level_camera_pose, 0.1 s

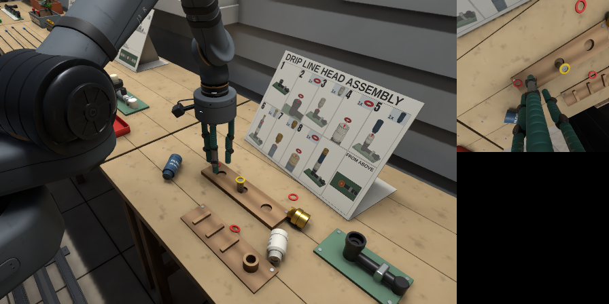R -37 498 642, -1 100 -2, 78 -1 -62, 44. Base. Camera 557, -1 59 81, 100 2 0
R491624411499600498578499438044 B500500500

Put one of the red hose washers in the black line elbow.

R490627418500600499578500437042
